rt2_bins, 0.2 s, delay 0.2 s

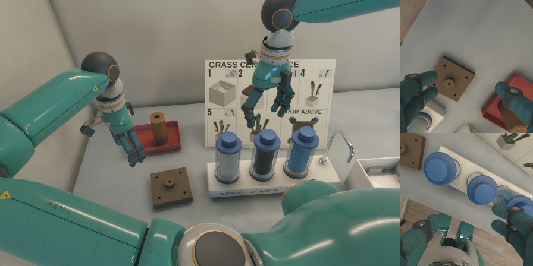R 367 36 294, -1 0 -100, 40 -92 -1, 65, tips 0 -42 145, 12 40 147, -12 40 147. L 412 378 200, -1 -1 -100, 86 51 -1, 73, tips 0 46 145, 12 -45 146, -12 -45 147. Base. Camera -93 254 710, 72 -10 -69, -17 -99 -4

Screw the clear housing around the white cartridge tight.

0 128 128 128 128 128 128 122 128 128 128 128 128 128 128 128 128 128 128 128 128 128 128 105 128 128 128 128 128 128 128 128 128 128 128 128
